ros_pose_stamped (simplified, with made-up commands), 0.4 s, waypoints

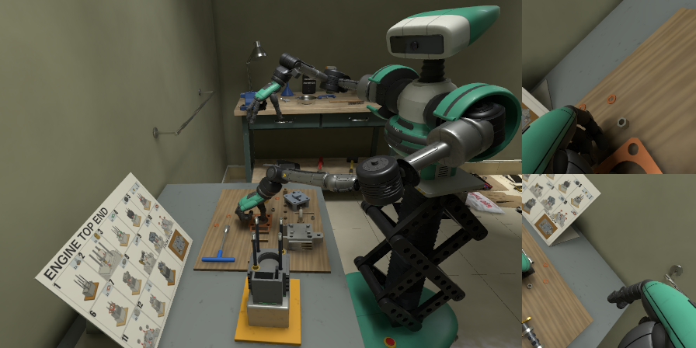R 508 -245 321, 0 1 -100, 98 17 1, 96, tips 15 -13 123, 23 104 125, 6 106 125, -10 40 66, -22 39 59. L 602 -18 19, -2 1 -100, -96 29 2, 15, tips 17 -26 106, 18 -68 108, 6 -44 74, -10 -40 66, -22 -39 60. Base. Camera 656 871 646, -10 -89 -44, -99 13 -4
right_pose: {position: {x: 0.5076, y: -0.2454, z: 0.3209}, orientation: {x: -0.643, y: -0.766, z: -0.006, w: 0.003}}
right_gripper: {position: 0.0960}
right_thumb: {thumb_x: 0.0150, thumb_y: -0.0126, thumb_z: 0.1229}
right_index: {index_x: 0.0234, index_y: 0.1044, index_z: 0.1247}
right_middle: {middle_x: 0.0059, middle_y: 0.1062, middle_z: 0.1251}
right_ring: {ring_x: -0.0096, ring_y: 0.0401, ring_z: 0.0660}
right_little: {little_x: -0.0216, little_y: 0.0394, little_z: 0.0593}
left_pose: {position: {x: 0.6016, y: -0.0179, z: 0.0191}, orientation: {x: 0.594, y: -0.805, z: -0.007, w: 0.004}}
left_gripper: {position: 0.0150}
left_thumb: {thumb_x: 0.0170, thumb_y: -0.0257, thumb_z: 0.1060}
left_index: {index_x: 0.0175, index_y: -0.0677, index_z: 0.1078}
left_middle: {middle_x: 0.0059, middle_y: -0.0437, middle_z: 0.0739}
left_ring: {ring_x: -0.0102, ring_y: -0.0399, ring_z: 0.0663}
left_little: {little_x: -0.0217, little_y: -0.0389, little_z: 0.0598}
base: {forward: 0.0000, left: 0.0000, turn_left: 0.000}

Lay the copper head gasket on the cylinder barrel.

right_pose: {position: {x: 0.5075, y: -0.2454, z: 0.3209}, orientation: {x: -0.643, y: -0.766, z: -0.006, w: 0.003}}
right_thumb: {thumb_x: 0.0151, thumb_y: -0.0122, thumb_z: 0.1231}
right_index: {index_x: 0.0235, index_y: 0.1058, index_z: 0.1246}
right_ring: {ring_x: -0.0096, ring_y: 0.0402, ring_z: 0.0660}
right_little: {little_x: -0.0208, little_y: 0.0392, little_z: 0.0586}
left_pose: {position: {x: 0.6014, y: -0.0179, z: 0.0120}, orientation: {x: 0.590, y: -0.807, z: -0.009, w: 0.001}}
left_thumb: {thumb_x: 0.0170, thumb_y: -0.0259, thumb_z: 0.1057}
left_index: {index_x: 0.0172, index_y: -0.0674, index_z: 0.1073}
left_middle: {middle_x: 0.0058, middle_y: -0.0437, middle_z: 0.0740}
left_ring: {ring_x: -0.0103, ring_y: -0.0403, ring_z: 0.0662}
left_little: {little_x: -0.0214, little_y: -0.0389, little_z: 0.0598}
base: {forward: 0.0001, left: -0.0001, turn_left: 0.000}
